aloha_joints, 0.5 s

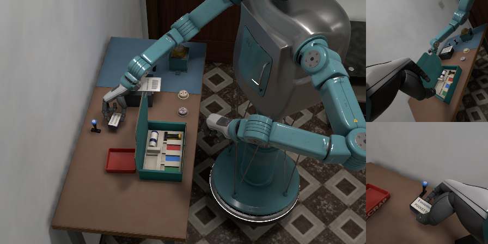R joints 48 16 -46 69 20 -53 74, 647 -111 895, 18 47 -87, 91 -42 -4, 24, tips 15 19 124, 15 71 125, 7 44 64. L joints 42 78 -33 120 108 -52 -30, 418 255 1103, 14 -22 -97, -49 83 -26, 11, tips 15 -28 124, 15 -66 126, 6 -44 74. Torso joints 369. Base. Camera 834 1005 2213, -25 -58 -77, -92 39 0
[0.739, 1.369, -0.575, 2.096, 1.879, -0.901, -0.517, 0.12, 0.015, -0.028, 0.124, 0.015, -0.066, 0.126, 0.006, -0.044, 0.074, 0.838, 0.284, -0.799, 1.197, 0.344, -0.920, 1.294, 0.25, 0.015, 0.019, 0.124, 0.015, 0.071, 0.125, 0.007, 0.044, 0.064, 0.369, 0.000, 0.000, 0.000]

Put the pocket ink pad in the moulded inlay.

[0.739, 1.370, -0.575, 2.098, 1.878, -0.901, -0.516, 0.11, 0.015, -0.029, 0.124, 0.015, -0.066, 0.126, 0.006, -0.044, 0.074, 0.817, 0.347, -0.777, 1.358, 0.366, -0.998, 1.297, 0.09, 0.016, 0.029, 0.122, 0.016, 0.060, 0.123, 0.007, 0.045, 0.062, 0.369, 0.000, 0.000, 0.000]
